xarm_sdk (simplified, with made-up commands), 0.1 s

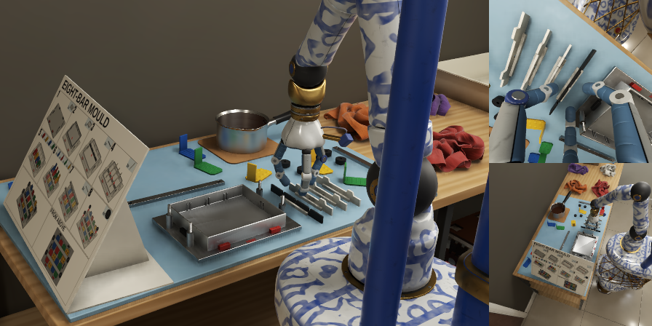R 388 -71 71, 0 -1 -100, -4 100 -1, 44, tips 0 -30 147, 26 15 147, -25 15 147. Base. Camera -595 789 701, 74 -53 -41, -57 -82 4
arm.set_servo_cartesian([388.3, -70.7, 70.9, -179.4, 0.2, -178.0])
arm.set_gripper_position(261)
arm.move_thumb(0.0, -30.0, 146.6)
arm.move_index(26.0, 14.7, 146.8)
arm.move_middle(-25.5, 14.8, 146.8)
base.move(0.0, 0.0, 0.0)

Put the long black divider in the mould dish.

arm.set_servo_cartesian([391.0, -69.3, 63.7, -179.4, 0.2, -178.5])
arm.set_gripper_position(237)
arm.move_thumb(0.0, -27.0, 146.6)
arm.move_index(22.0, 12.7, 146.9)
arm.move_middle(-22.5, 12.8, 146.8)
base.move(0.0, -0.1, 0.0)
